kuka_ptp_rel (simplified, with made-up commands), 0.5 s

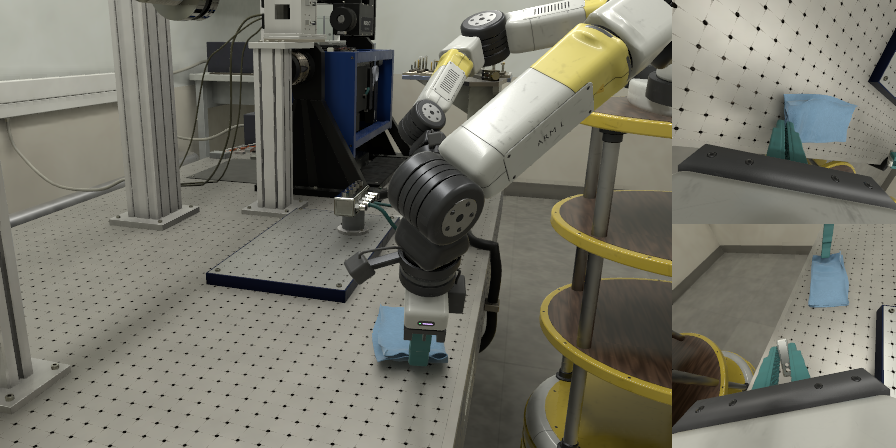R joints 12 96 54 87 -49 37 -74, 472 256 46, -35 60 -72, 87 50 0, 17. L joints 72 83 36 49 -26 66 -38, 471 610 5, 9 -41 -91, 17 -89 42, 2. Camera 371 1317 395, 28 -92 -29, -96 -29 1

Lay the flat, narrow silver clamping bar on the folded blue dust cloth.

R: GRIP(0.0)
L: PTP_REL {A1 -0.21, A2 0.97, A3 0.01, A4 -2.02, A5 0.17, A6 0.93, A7 -0.85}
L: GRIP(25.5)
